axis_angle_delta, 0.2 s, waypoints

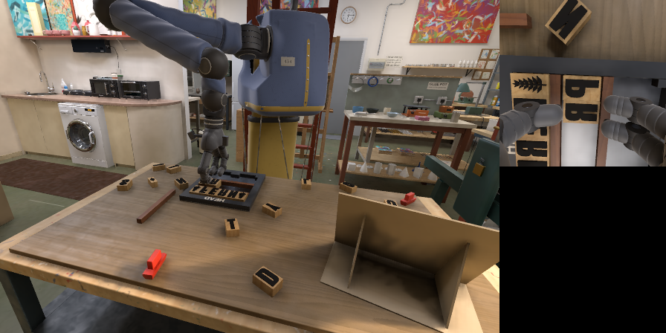R 563 -460 932, -2 -4 -100, -88 48 0, 44, tips 0 -34 159, 15 33 161, -15 33 161. Base. Camera 1319 -522 1266, -90 23 -36, 23 97 3

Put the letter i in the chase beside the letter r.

position: -3.1 -3.0 0.8; rotation: 0.31 -0.18 -0.93 7.3; gripper: 4.8; thumb: 0.0 -0.2 0.0; index: 0.0 0.2 -0.1; middle: 0.0 0.2 -0.1
base: 0.0 0.0 0.0
